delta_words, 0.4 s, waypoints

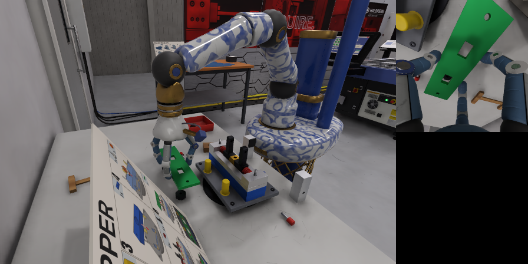R -65 327 470, -1 100 0, -91 -1 -42, 70, tips 0 -46 147, 35 22 146, -35 21 146. Base. Camera 394, 1 44 90, 100 -2 0

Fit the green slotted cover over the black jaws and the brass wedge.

R right 47 up 83 near 2 tipaway 0 close 15t500509499i498493499m502493499 B500500500
